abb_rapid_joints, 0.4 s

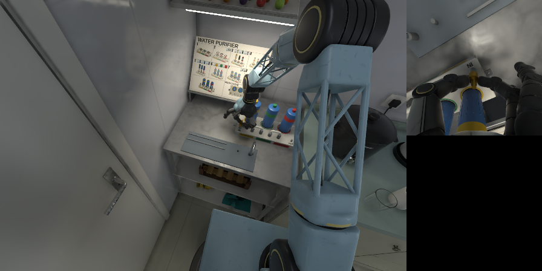R joints -11 44 6 102 -4 34 -37, 711 186 874, 1 4 -100, 57 82 4, 14, tips 0 -21 157, 30 95 176, 0 17 160, -30 95 176. Torso joints 532. Base. Camera 10 222 1674, 57 15 -81, 25 -97 0
MoveAbsJ [-10.7,43.6,6.0,101.9,-3.8,33.8,-37.2], vmax, fine, tool0;
g_MoveTo 14.5;
Set_thumb [0.0,-21.1,157.2];
Set_index [30.3,94.9,175.8];
Set_middle [0.0,16.7,159.6];
Set_ring [-30.3,95.2,176.1];
Set_torso [531.9];
Set_base [0.0,0.0,0.0];

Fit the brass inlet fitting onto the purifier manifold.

MoveAbsJ [-10.6,43.0,6.1,102.0,-3.8,34.3,-37.2], vmax, fine, tool0;
g_MoveTo 0.2;
Set_thumb [0.0,-1.2,145.8];
Set_index [30.3,95.5,175.8];
Set_middle [0.0,-12.5,140.0];
Set_ring [-30.3,95.6,175.6];
Set_base [-0.2,0.0,0.0];
